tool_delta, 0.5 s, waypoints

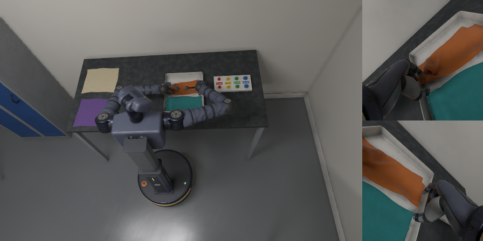R -9 1671 1135, 4 100 1, 2 -1 100, 41, tips 15 8 125, 15 85 125, 7 43 74, -10 41 66, -21 40 59. L -251 1672 1137, 0 100 1, -2 1 -100, 22, tips 15 -21 125, 15 -72 125, 6 -44 74, -10 -40 66, -21 -39 60. Base. Camera 1734, -8 88 46, 100 9 0

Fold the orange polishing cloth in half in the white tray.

R486575515501497500499t500500500i500500500m500499500r500500499l500500500 L501430507499501500501t500500500i500500500m500501499r500500500l500500500 B500500500
